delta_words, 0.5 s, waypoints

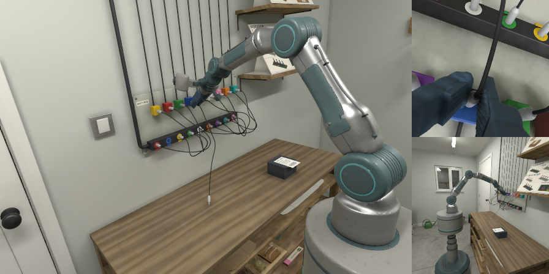R -82 273 1193, -52 69 51, -70 0 -71, 10. Base. Camera 716, -3 35 94, 100 9 0

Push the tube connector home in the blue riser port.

R left 2 down 1 away 2 tipaway 0 open 16
